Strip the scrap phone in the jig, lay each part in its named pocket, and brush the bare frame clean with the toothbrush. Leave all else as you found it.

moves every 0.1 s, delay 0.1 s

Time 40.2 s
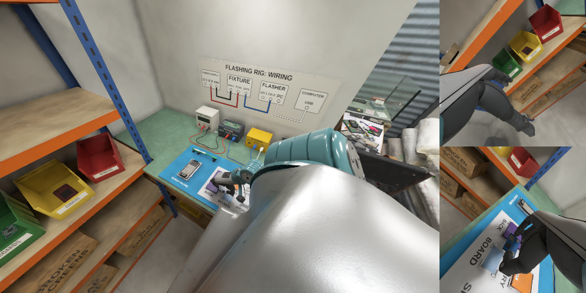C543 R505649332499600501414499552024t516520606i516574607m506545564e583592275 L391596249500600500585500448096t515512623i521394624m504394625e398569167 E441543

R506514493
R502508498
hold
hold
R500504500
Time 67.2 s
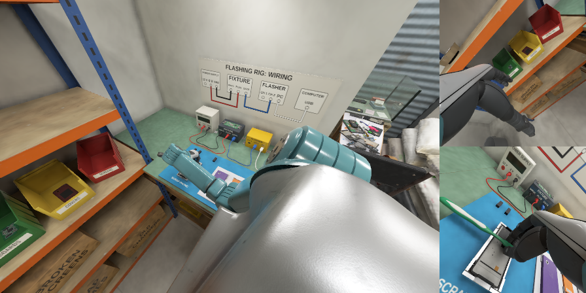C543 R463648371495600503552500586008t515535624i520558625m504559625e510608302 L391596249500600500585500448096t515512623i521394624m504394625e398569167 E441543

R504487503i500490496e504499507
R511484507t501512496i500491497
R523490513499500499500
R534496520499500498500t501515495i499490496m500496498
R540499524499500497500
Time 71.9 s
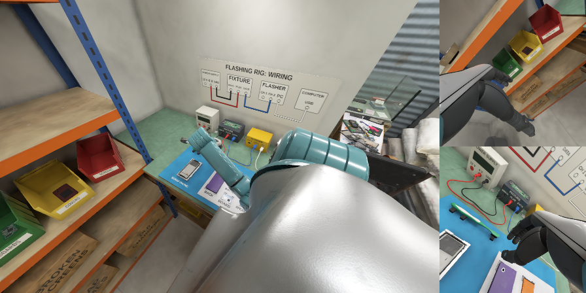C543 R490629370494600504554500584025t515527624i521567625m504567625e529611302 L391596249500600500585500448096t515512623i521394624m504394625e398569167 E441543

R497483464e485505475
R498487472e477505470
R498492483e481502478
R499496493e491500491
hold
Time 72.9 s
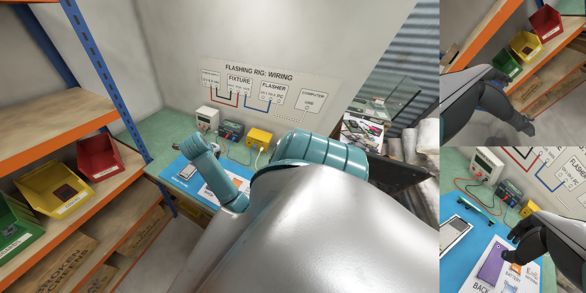C543 R489621353495600503554500584025t515527624i521567625m504567625e522613289 L391596249500600500585500448096t515512623i521394624m504394625e398569167 E441543

hold
hold
hold
hold
hold
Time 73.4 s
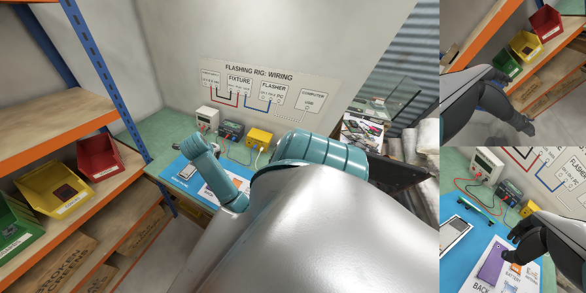C543 R489621353495600503554500584025t515527624i521567625m504567625e522613289 L391596249500600500585500448096t515512623i521394624m504394625e398569167 E441543

done
